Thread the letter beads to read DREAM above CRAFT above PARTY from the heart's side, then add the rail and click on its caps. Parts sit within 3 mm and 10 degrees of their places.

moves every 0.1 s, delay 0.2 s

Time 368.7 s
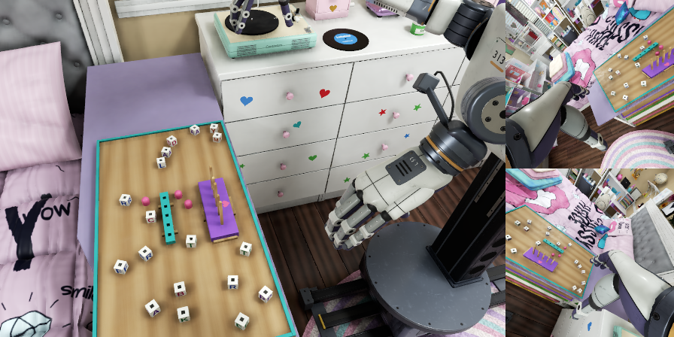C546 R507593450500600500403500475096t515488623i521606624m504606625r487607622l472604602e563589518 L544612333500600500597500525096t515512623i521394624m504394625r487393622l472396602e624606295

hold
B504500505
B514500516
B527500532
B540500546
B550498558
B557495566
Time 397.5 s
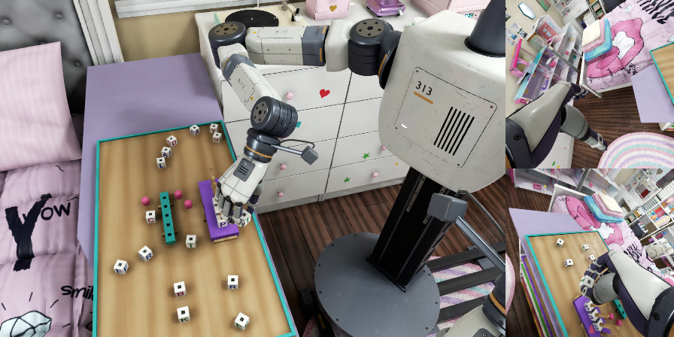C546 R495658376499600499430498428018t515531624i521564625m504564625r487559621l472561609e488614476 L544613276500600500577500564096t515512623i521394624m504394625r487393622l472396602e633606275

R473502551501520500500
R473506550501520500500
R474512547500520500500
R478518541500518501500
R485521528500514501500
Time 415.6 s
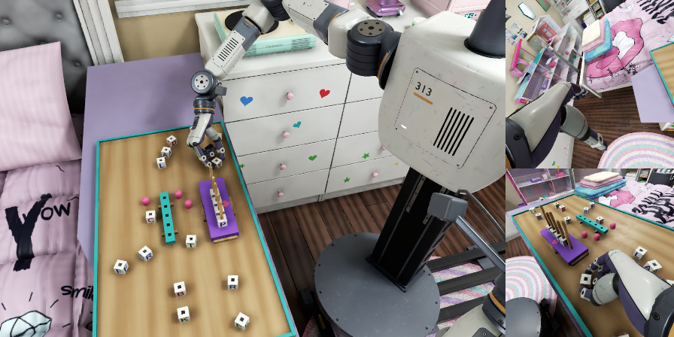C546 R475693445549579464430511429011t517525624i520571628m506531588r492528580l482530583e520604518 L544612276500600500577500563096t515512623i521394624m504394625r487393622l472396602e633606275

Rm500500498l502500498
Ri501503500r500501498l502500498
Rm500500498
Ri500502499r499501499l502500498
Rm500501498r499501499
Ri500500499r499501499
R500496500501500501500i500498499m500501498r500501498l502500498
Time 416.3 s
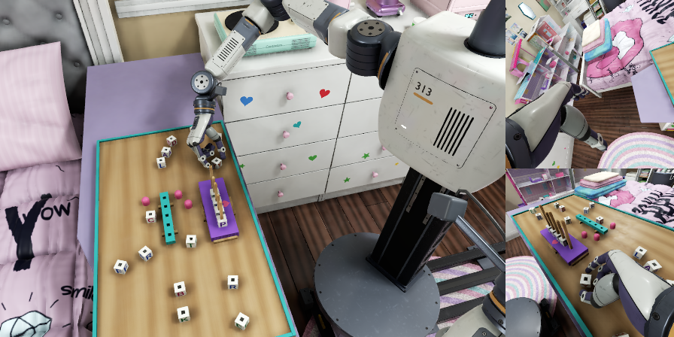C546 R475693445549579464430511429016t515522624i521576627m506531584r491529577l482530579e520604518 L544612276500600500577500563096t515512623i521394624m504394625r487393622l472396602e633606275

R501490499502499503500i500497499
R502487499504498507500i500497499m500501498r500501498
R503489498507496511500i500497499l502501498
R503492498509495514500i500498500m500501498r499501498
R502494497509495515500
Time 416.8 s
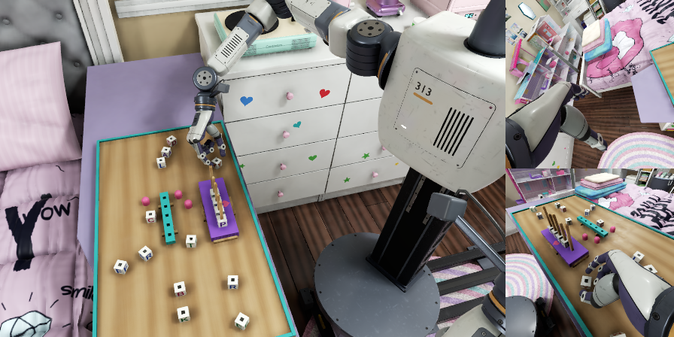C546 R475689445543585470431509428015t515522624i521572625m506532581r491530574l482530577e524603520 L544612276500600500577500563096t515512623i521394624m504394625r487393622l472396602e633606275

R502494497509496515500m500501498r500501498l502500498
R503494497509496515500
R504495497509495515500m500501498
R504495498509495515500l501500498
R504495497509495515500m500501498
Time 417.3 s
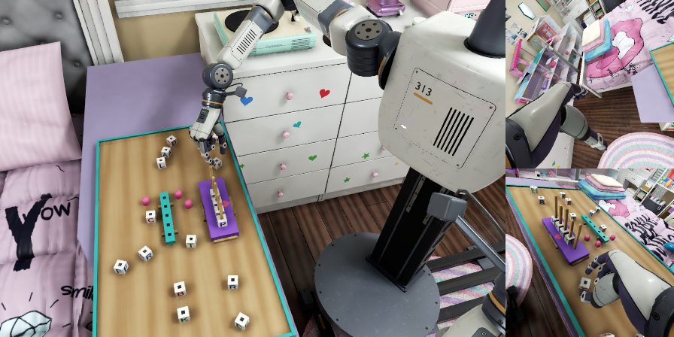C546 R475686444521597487436503424015t515522624i521571626m506533578r492531572l482530575e528598522 L544612276500600500577500563096t515512623i521394624m504394625r487393622l472396602e633606275

R504496497509496515500r499500500
R502497497507496512500l502501498
R501498498504498507500
hold
Rl501501498
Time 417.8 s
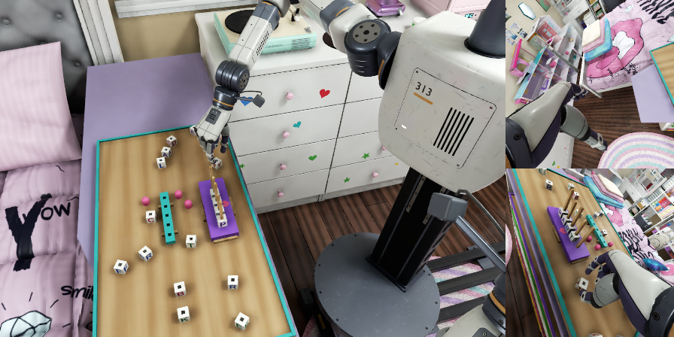C546 R476684443500600500440500420016t515522624i521571626m506534576r491531571l482531573e529594522 L544612276500600500577500563096t515512623i521394624m504394625r487393622l472396602e633606275

hold
Rt500496500i500504500m499505520r499504520l499506515
Rm498536547r495544551l492538537
Rr496543546l492544533
Rm499530523l494533517
Rm500515506r500514504l499515502
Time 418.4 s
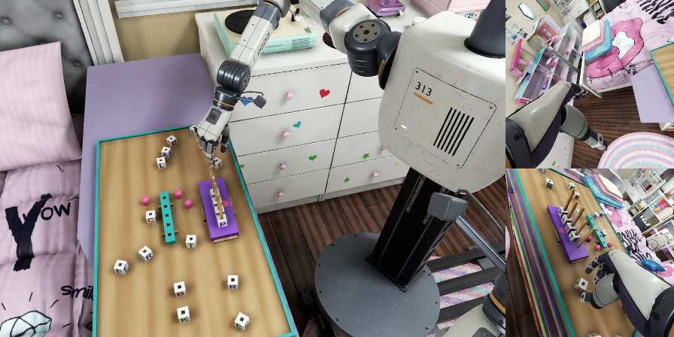C546 R476685443500600500440500420029t515519624i521575626m505551613r488550611l476550602e529594522 L544612276500600500577500563096t515512623i521394624m504394625r487393622l472396602e633606275

Rl500507500
Rl500505500
hold
R500505500t500513500i500487500m500488500r500487500l500488500
R499514500500499500500l500488500
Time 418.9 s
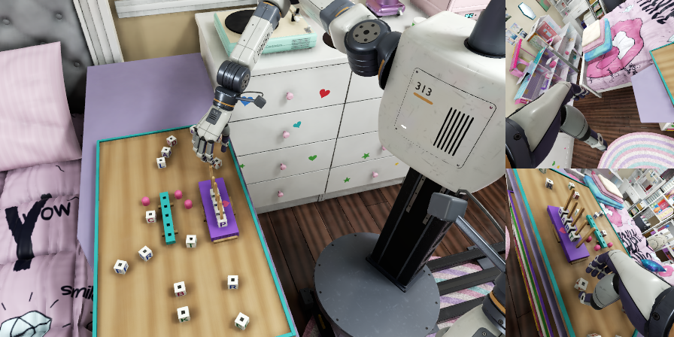C546 R476685443500600500440500420042t515518624i521575626m504575625r487576622l473578609e529594522 L544612276500600500577500563096t515512623i521394624m504394625r487393622l472396602e633606275

R499518499t500512500i500491500m500489500r500488499l500489500
R499516499t500504500i500496500
R500510500t500499500i500498500m499500500r500494500l500494500
Rt501505498i500495498m500499499l500495500
Rt501509497i499494498m500498499
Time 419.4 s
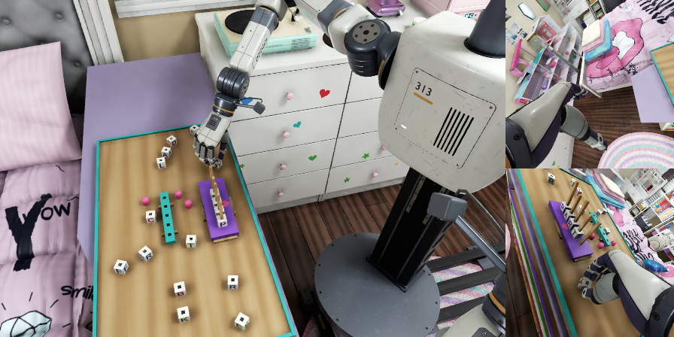C546 R476691443500600500441500419019t515529625i521564626m504564626r487562621l472564609e526596521 L544612276500600500577500563096t515512623i521394624m504394625r487393622l472396602e633606275

Rt501510497
R500492500500503500500t501512497i499493498m500496499r500498500l500498500
R500478500500507500500t501512497i500491498
R500461499500512500500e522495512
R500449499500516500500e526496513
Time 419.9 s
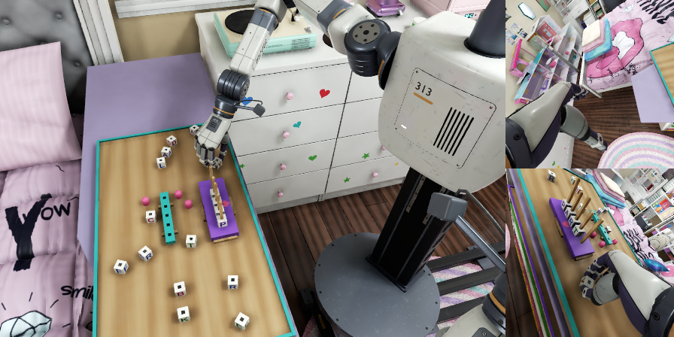C546 R476689443500600500439500421018t515530624i521563626m504563625r487557622l472559609e528596522 L544612276500600500577500563096t515512623i521394624m504394625r487393622l472396602e633606275

R500441498499519501500e525499510
R500440495500520501500
R499448482500519500500
R498463464500519500500
R497483451500519500500
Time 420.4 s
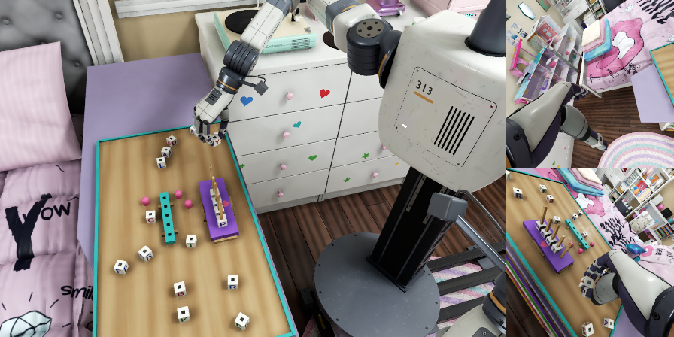C546 R476663442499600500418499442017t515530624i521562626m504563625r487556622l472558609e536595526 L544612276500600500577500564096t515512623i521394624m504394625r487393622l472396602e633606275

R497501445500519500500
R498513453500516501500
R499519468500513501500
R500517485500508500500
R501511495
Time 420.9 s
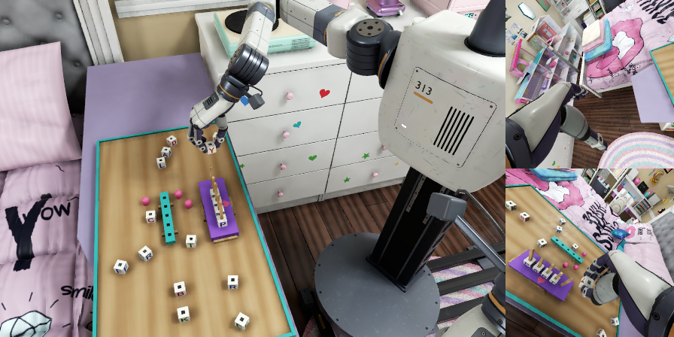C546 R475659420498600500405498469017t515530624i521562626m504563625r487556622l472558609e509604509 L543613276500600500577500564096t515512623i521394624m504394625r487393622l472396602e633606275

R500506500
hold
R500501500
hold
hold
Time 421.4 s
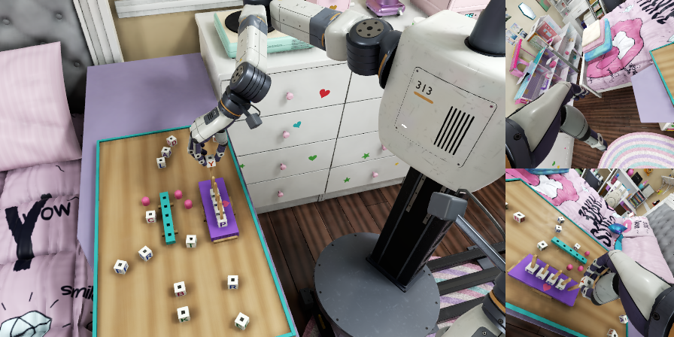C546 R475664417499600500404499474017t515530624i521562626m504563625r487556622l472558609e507606507 L544612276500600500577500563096t515512623i521394624m504394625r487393622l472396602e633606275

R500502500500501501500
R499504499
R500505499
R500506500
R500508500
R500510500
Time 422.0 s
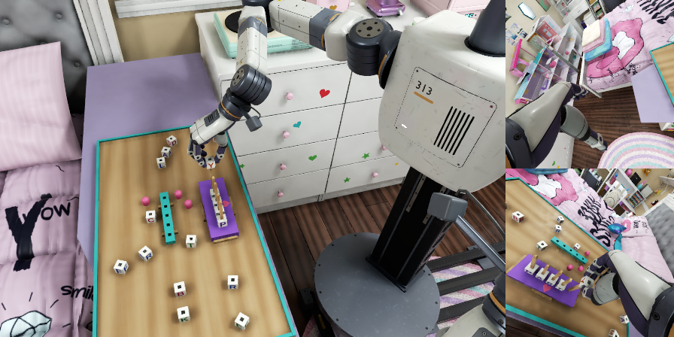C546 R475665417498600500403498475017t515530624i521562626m504563625r487556622l472558609e506606507 L544612276500600500577500563096t515512623i521394624m504394625r487393622l472396602e633606275

R500515500
R500521500
R500527500
R500530500499500500500
R500530500
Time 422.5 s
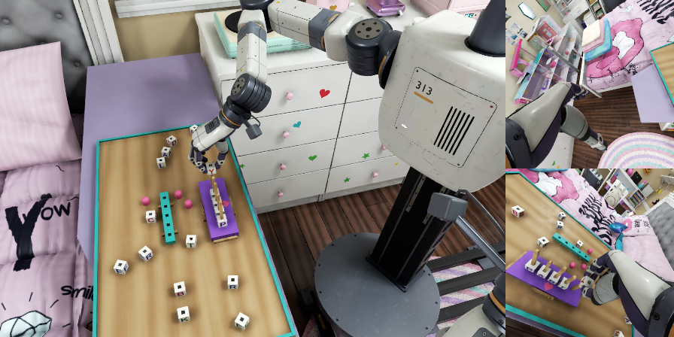C546 R475673417498600500403498475017t515530624i521562626m504563625r487556622l472558609e505608505 L544612276500600500577500563096t515512623i521394624m504394625r487393622l472396602e633606275

R500526500
R500520500
R500514500
hold
R500502500
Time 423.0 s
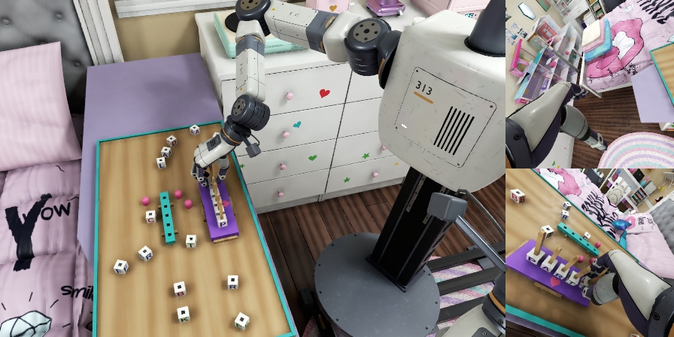C546 R475685417498600499403498475017t515530624i521562626m504563625r487556622l472558609e504611503 L544612276500600500577500563096t515512623i521394624m504394625r487393622l472396602e633606275

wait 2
R500501500t501506499i500496499m500498499
Rt500499500i500499500m500499500
Rt500498500i500502500m500502500r500502500l500502500
R500498500500499500500t500496500i500504500m500505500r500505500l500505500
R500487500500493500500t500491499i500513499m500509499r500516500l500515500
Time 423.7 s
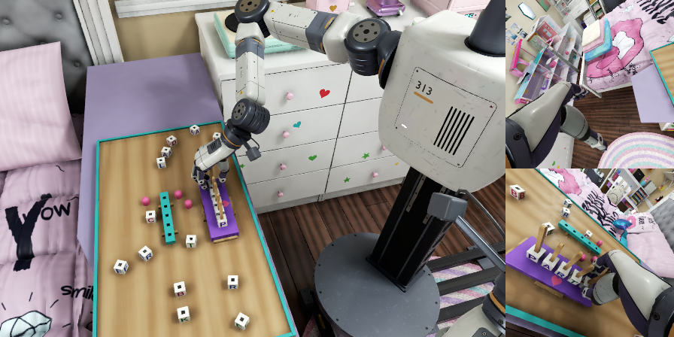C546 R475687417498600499403498475020t515528624i522563626m504563626r487556622l472558609e504611503 L544612276500600500577500563096t515512623i521394624m504394625r487393622l472396602e633606275

R500474500500487500500t500490500i500513499m500511500r500514500
R500464500500483500500t500493500i500508499l500511500
R500461500501481500500m500504500r500507500l500507500
R498460499500480500500
R495461497500479500500
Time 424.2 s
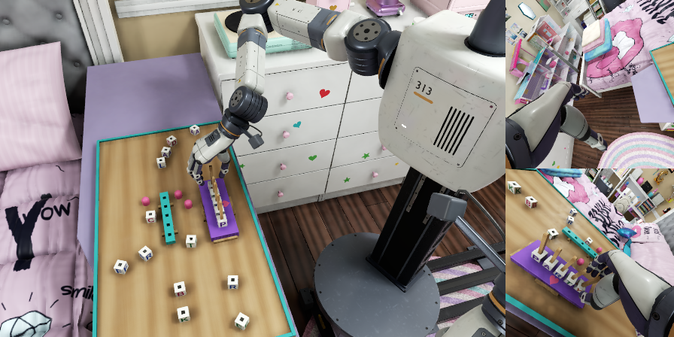C546 R475676417498600499409498458042t514518624i522576625m504575625r487572622l472574609e509606509 L544612276500600500577500563096t515512623i521394624m504394625r487393622l472396602e633606275

R488466493500480499500
R480472489501480499500
R472483484500480500500
R468494481500479500500
R466502480500479500500
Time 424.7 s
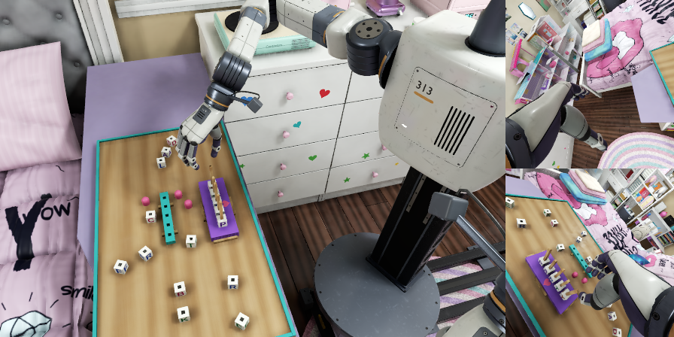C546 R469659414499600500430499429043t514518624i522576625m504576625r487576622l472577610e510604510 L544612276500600500577500564096t515512623i521394624m504394625r487393622l472396602e633606275

R466506480500480500500
R466507481500480500500e477507474
R467508481500480500500
R468511481500480501500
R470517482500480500500
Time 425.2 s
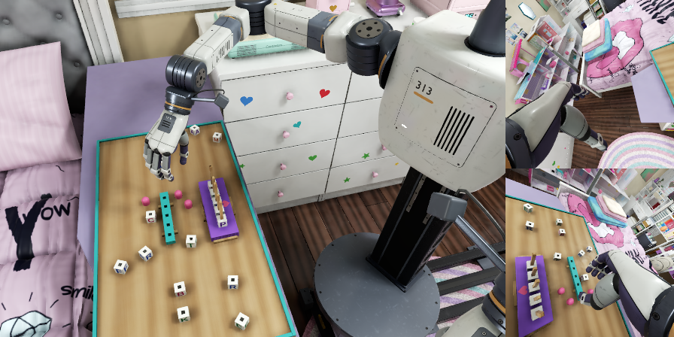C546 R452661404500600499459499409043t514518624i522576625m504576625r487576622l472577610e499608497 L544612276500600500577500563096t515512623i521394624m504394625r487393622l472396602e633606275

R473523484500480500500
R478528487500480501500
R485534492501479501500
R491536495501480501500
R496532498500483500500e494513479
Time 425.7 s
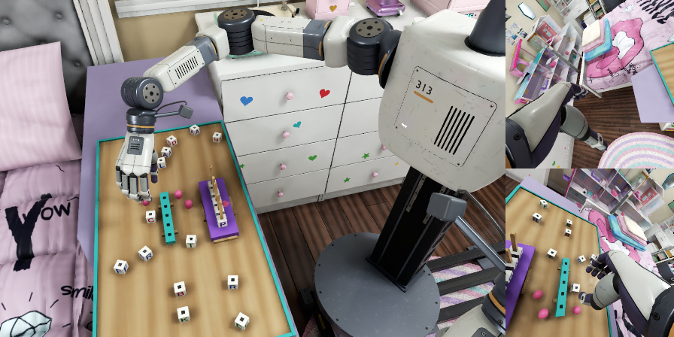C546 R439671396500600499492499400043t514518624i522576625m504576625r487576622l472577610e490616480 L544612276500600500577500563096t515512623i521394624m504394625r487393622l472396602e633606275

R499526499500487500500
R499516500500492501500
R500509500
hold
R501501500
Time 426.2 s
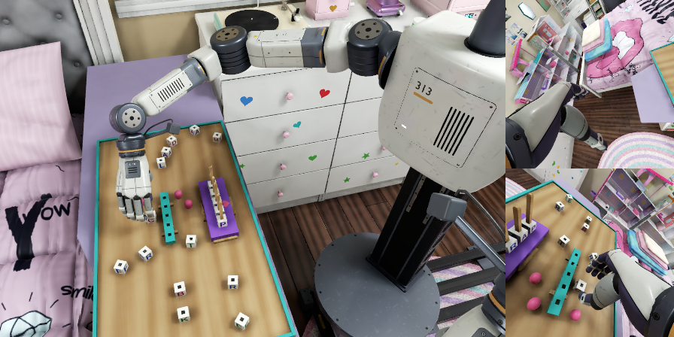C546 R437684395500600500516500401043t514518624i522576625m504576625r487576622l472577610e488621473 L544612276500600500577500563096t515512623i521394624m504394625r487393622l472396602e633606275

hold
hold
hold
R500510501t501512500i499489500m500489500r500487500l501489500
R500518501
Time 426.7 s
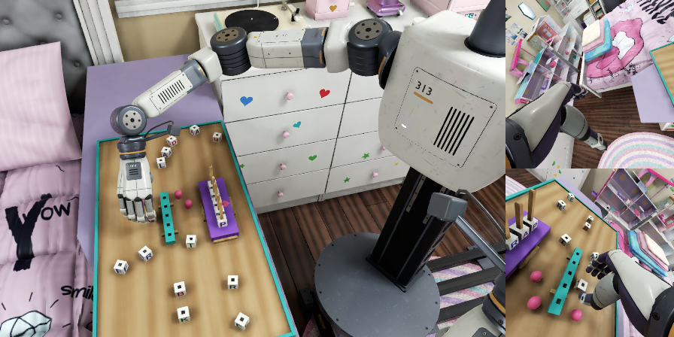C546 R437685395500600500516500401043t514518624i522576625m504576625r487576622l472577610e488621473 L544612276500600500577500563096t515512623i521394624m504394625r487393622l472396602e633606275

R500519501500501499500t500512500i500489500m500488500r500489499l500489500
R499513500t500502500i500499500m500499500r500497499l500496499
Rt500505498i500498499m500499499r500497500l500496500
Rt501510497i500496499m500499499
R500500500t501511497i500495499m500497499
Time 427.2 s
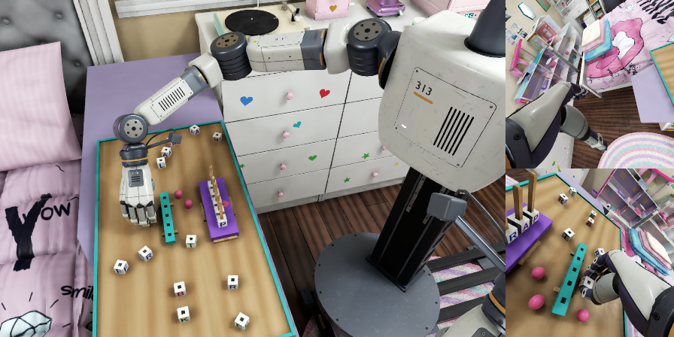C546 R437691395501600500515500401021t515529624i521565625m504565625r487563621l472564609e488624472 L544612276500600500577500563096t515512623i521394624m504394625r487393622l472396602e633606275

R501498500i500494499
R504489500500502500500i500493498m500496499r500499500l500499500
R508479499500505501500
R514477498500511501500m500496499
R521483497500517500500t500510498r500499500
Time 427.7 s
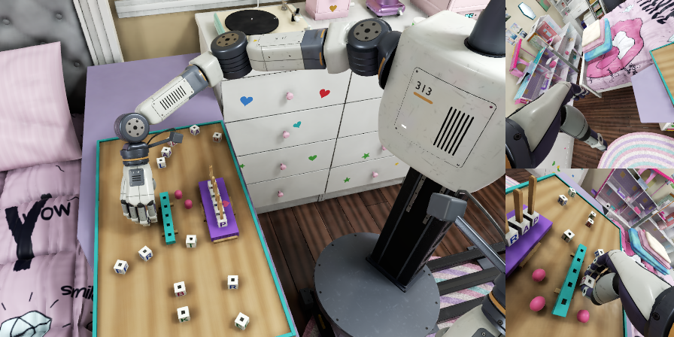C546 R439688395500600500512500401018t515532624i521564625m504565625r487560622l472562610e489622475 L544612276500600500577500563096t515512623i521394624m504394625r487393622l472396602e633606275

R525490496500520500500
R526495496499521500500e509486524
R527497496499521500500
R527496496499521500500
R527494495500521500500
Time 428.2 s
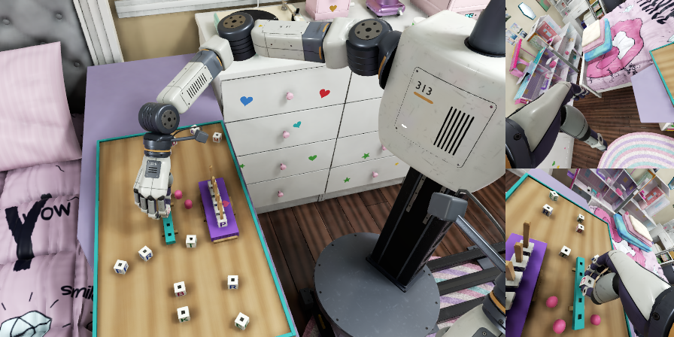C546 R450682393499600500479500402018t515532624i521564625m504565625r487559622l472562610e493616487 L544612276500600500577500563096t515512623i521394624m504394625r487393622l472396602e633606275

R526492496500521499500
R525488496499521499500
R523486496500521500500
R521484496500521500500
R520482496499521500500
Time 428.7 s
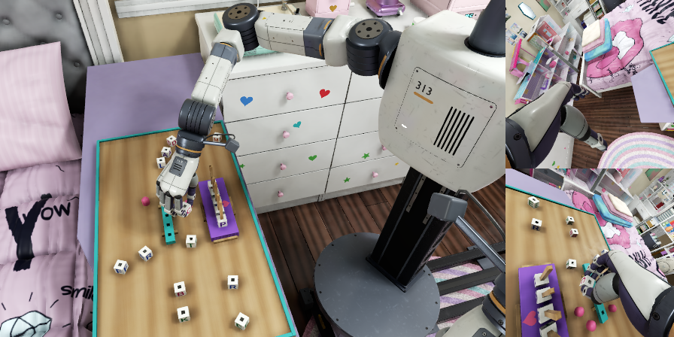C546 R463678391499600500446499416018t515532624i521564625m504565625r487559622l472562610e495614492 L544612276500600500577500563096t515512623i521394624m504394625r487393622l472396602e633606275

R519481497499521500500
R519481497500521500500
R518480497500521500500
R518480497500521500500
R519481496500521500500t502510497i499493499m501495499l500499500e489499479
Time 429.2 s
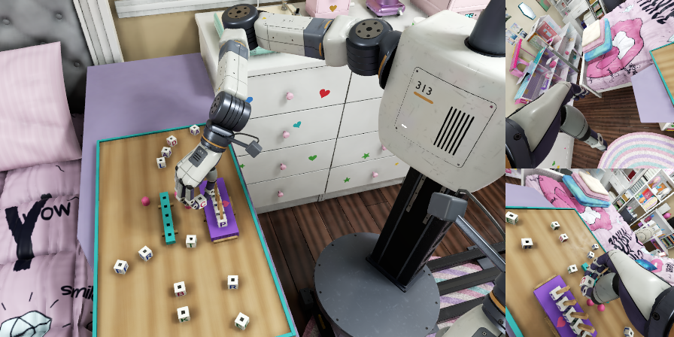C546 R473668390499600499420498440018t515532624i521564625m504565625r487559622l472562610e494614489 L544612276500600500577500563096t515512623i521394624m504394625r487393622l472396602e633606275

R520484496501521500500
R518491497501519500500
R515500498500516500500
R509505499500510499500
R504506499
